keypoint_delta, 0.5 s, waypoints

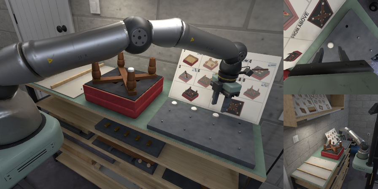R 334 376 562, 3 100 1, 27 0 -96, 48. Base. Camera 457, 1 51 86, 100 -2 0

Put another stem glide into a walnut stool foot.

R500544502501500500501500500
